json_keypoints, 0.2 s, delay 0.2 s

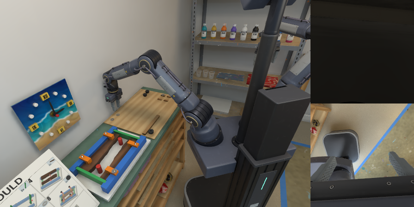R 313 -317 1136, 0 0 -100, 0 -100 0, 110. L 412 614 930, 3 4 -100, 78 -63 0, 33. Base. Camera -591 507 1591, 82 -12 -56, -20 -98 -7
{"right": {"points": [312.8, -316.7, 1255.5, 312.6, -251.7, 1135.5, 312.6, -381.7, 1135.6]}, "left": {"points": [408.3, 608.5, 1049.6, 433.0, 596.8, 929.7, 391.4, 630.2, 929.8]}, "base": [0.0, 0.0, 0.000]}

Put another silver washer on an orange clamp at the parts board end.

{"right": {"points": [312.8, -316.7, 1255.6, 312.7, -251.6, 1135.6, 312.7, -381.6, 1135.5]}, "left": {"points": [406.9, 609.2, 1041.8, 431.7, 597.6, 921.9, 390.1, 630.9, 922.0]}}
